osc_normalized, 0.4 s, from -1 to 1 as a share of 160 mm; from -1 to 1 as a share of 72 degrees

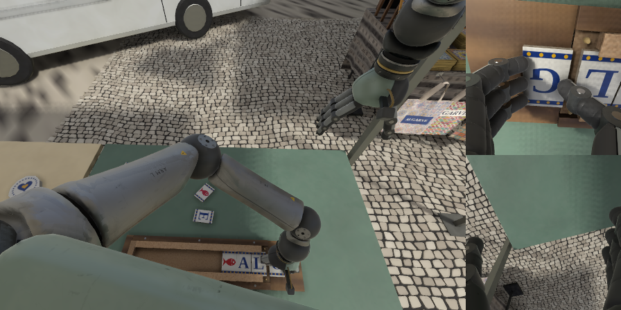R 532 -177 453, 0 0 -100, 0 100 0, 126, tips 0 -75 145, 23 74 147, 0 74 147, -23 74 147. L 290 -98 30, -1 0 -100, -20 98 0, 30, tips 0 24 144, 23 -24 146, 0 -24 146, -23 -24 146. Base. Head 14 53. Camera 128 16 810, 58 15 -80, 24 -97 0

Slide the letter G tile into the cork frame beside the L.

[0.000, 0.000, 0.000, 0.000, 0.000, 0.000, -1.00, 0.000, 0.000, 0.000, 0.000, 0.000, 0.000, 0.000, 0.000, 0.000, 0.000, 0.000, 0.000, -0.021, 0.117, -0.002, 0.000, 0.000, 0.000, 0.75, 0.000, 0.000, 0.000, 0.000, 0.000, 0.000, 0.000, 0.000, 0.000, 0.000, 0.000, 0.000, 0.000, 0.000, 0.000, 0.000, 0.000]
